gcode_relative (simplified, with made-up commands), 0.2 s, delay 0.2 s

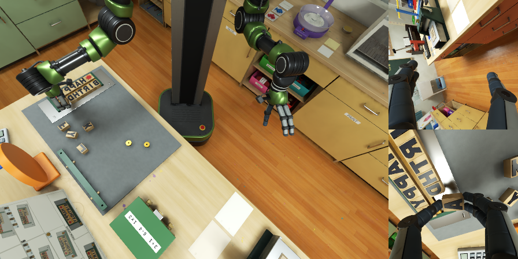R 311 -604 73, 1 0 -100, 90 44 0, 35, tips 0 -27 145, 12 26 147, -12 26 147. L 496 294 251, 77 14 -62, -61 -9 -78, 126, tips 0 75 145, 12 -74 147, -12 -74 147. Base. Camera 793 -92 869, -41 10 -91, 2 99 10

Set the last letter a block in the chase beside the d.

T1 G91 G1 X-1.6 Y-1.5 Z-0.3 A0.1 B0.4 C2.7 S20.2
T2 G91 G1 X-0.3 Y0.1 Z0.1
